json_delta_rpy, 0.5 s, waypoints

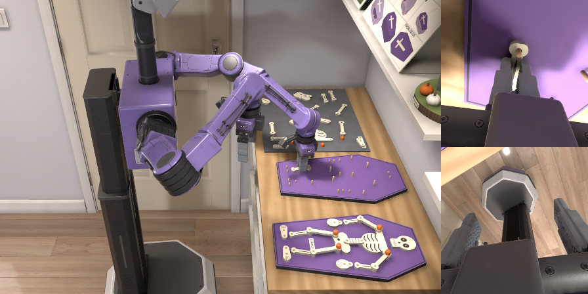R 343 -268 286, 0 0 -100, -38 -93 0, 94. L 581 -58 27, 0 -1 -100, 9 -100 1, 11. Base. Camera 164 -1431 1146, 7 81 -59, 100 -9 -1

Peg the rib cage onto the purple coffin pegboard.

{"right": {"position": {"x": 0.1, "y": 0.2, "z": 0.0}}, "left": {"position": {"x": 0.2, "y": -0.2, "z": 0.6}, "grip": 0.27}}
